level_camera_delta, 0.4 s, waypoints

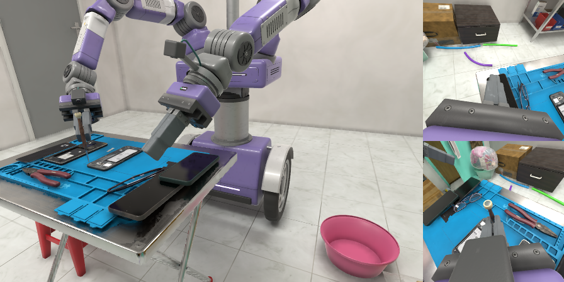R -319 188 578, 30 54 -79, -93 0 -36, 7. L -99 151 373, -58 64 -50, -65 0 76, 0. Camera 272, -1 35 94, 100 4 0

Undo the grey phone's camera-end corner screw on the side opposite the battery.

R505501503501532500493 L500500500500500500501
